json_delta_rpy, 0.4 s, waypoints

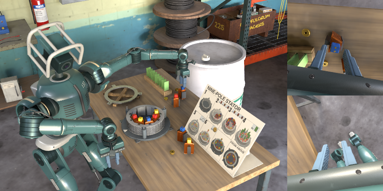R 442 -140 133, 1 0 -100, -52 -86 -1, 30. L 374 686 109, 1 1 -100, 77 -64 0, 39. Base. Camera 1164 -901 1130, -49 70 -53, 84 55 -5

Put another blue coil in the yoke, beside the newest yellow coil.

{"right": {"position": {"x": 0.0, "y": 0.1, "z": 0.0}}, "left": {"position": {"x": -0.6, "y": -0.9, "z": -25.2}}}
